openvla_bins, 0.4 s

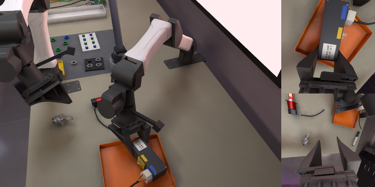R -224 13 738, 40 79 47, 55 21 -81, 52. L -5 173 761, 10 91 41, -81 31 -50, 48. Camera 699, 1 -72 -69

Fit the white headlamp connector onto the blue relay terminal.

128 128 128 128 128 128 175 131 142 136 135 130 125 127
